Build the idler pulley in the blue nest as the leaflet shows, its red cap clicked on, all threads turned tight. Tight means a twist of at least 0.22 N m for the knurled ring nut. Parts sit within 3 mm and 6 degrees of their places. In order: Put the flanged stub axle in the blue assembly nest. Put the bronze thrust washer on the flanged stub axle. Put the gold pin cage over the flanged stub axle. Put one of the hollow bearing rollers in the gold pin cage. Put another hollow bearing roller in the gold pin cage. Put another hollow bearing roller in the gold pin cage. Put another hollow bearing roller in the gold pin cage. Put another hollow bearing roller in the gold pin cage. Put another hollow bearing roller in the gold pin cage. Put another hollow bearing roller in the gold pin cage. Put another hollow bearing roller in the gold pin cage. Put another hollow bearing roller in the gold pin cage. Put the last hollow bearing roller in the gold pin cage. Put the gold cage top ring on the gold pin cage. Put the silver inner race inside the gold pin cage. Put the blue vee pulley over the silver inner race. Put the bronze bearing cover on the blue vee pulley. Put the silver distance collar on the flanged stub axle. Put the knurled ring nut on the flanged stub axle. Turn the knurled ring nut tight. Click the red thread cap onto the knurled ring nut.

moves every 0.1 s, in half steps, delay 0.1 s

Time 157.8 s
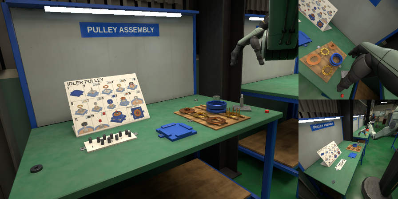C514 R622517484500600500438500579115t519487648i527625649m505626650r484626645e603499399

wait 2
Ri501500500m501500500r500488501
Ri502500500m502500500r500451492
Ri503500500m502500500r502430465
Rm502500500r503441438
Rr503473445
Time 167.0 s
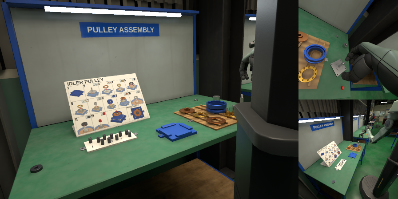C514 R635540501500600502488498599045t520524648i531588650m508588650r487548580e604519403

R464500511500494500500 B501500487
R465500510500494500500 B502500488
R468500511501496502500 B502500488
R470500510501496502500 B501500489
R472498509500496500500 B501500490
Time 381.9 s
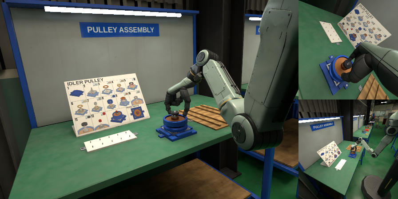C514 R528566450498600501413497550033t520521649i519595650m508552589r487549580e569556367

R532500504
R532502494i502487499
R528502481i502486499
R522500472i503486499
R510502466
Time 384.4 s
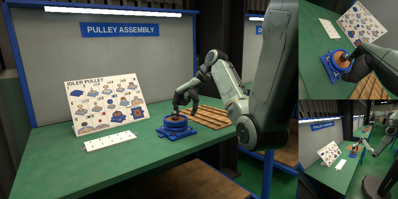C514 R538566450498600502415497552032t520521649i519591650m508552589r487549580e571556365

R471502466i501500500
R468504481i500505501
R472504497i500509502
R473504507i499512502
R473504515i498516503
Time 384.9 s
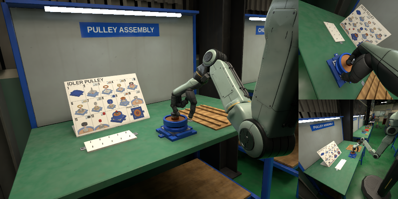C514 R532566443498600501413497550024t520521649i522576648m508552589r487549580e570557360

R475504525i497520503
R486504534i496522503
R500504539i496520501
R508502531i497508499
Ri499499499
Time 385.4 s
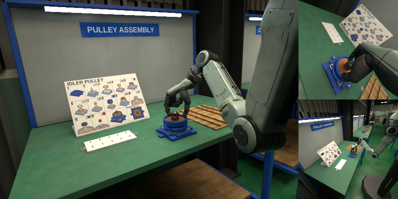C514 R527567448498600501413498549035t520521649i519598651m508552589r487549580e569556366

Ri501492500
Ri501491500
Ri501492500
Ri501492499
Ri501492499
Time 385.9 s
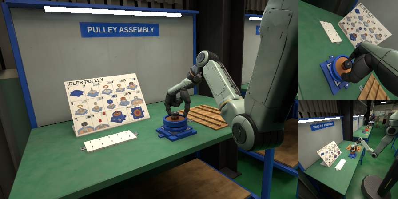C514 R528566450498600501413497550034t520521649i519596650m508552589r487549580e569556367

Ri501492499
R491496504i501491500
R480488511i501490500
R482476511500500498500
R491468504497500497500i500500499
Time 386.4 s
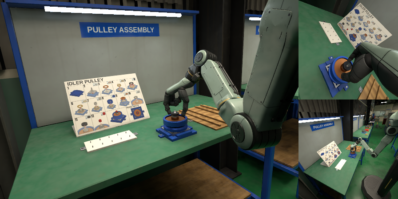C514 R525565451498600501413498550030t520521649i520588650m508552589r487549580e568555369

R498474500497500497500i500504500
Ri499505500
R500498500
hold
hold
